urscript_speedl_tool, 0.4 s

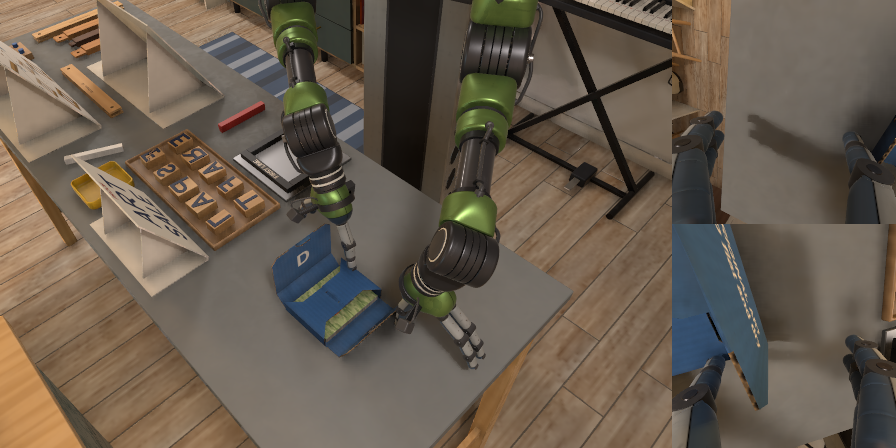R -41 790 684, -9 99 12, -58 -15 80, 126, tips 0 -75 145, 12 74 147, -12 73 147. L 139 806 466, 20 97 -15, -76 25 60, 126, tips 0 75 146, 12 -74 147, -12 -74 147. Base. Camera 845, -3 74 67, 100 3 0

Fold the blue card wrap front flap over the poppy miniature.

speedl(in_tool([0.000, 0.000, 0.000, 0.00, 0.00, 0.00]), a=5) # right
rq_move(0) # right
set_thumb([0.000, 0.000, 0.000]) # right
set_index([0.000, 0.000, 0.000]) # right
set_middle([0.000, 0.000, 0.000]) # right
speedl(in_tool([-0.007, 0.044, 0.003, 0.00, 0.00, 0.00]), a=5) # left
rq_move(0) # left
set_thumb([0.000, 0.000, 0.000]) # left
set_index([0.000, 0.000, 0.000]) # left
set_middle([0.000, 0.000, 0.000]) # left
set_base([0.000, 0.000, 0.000])
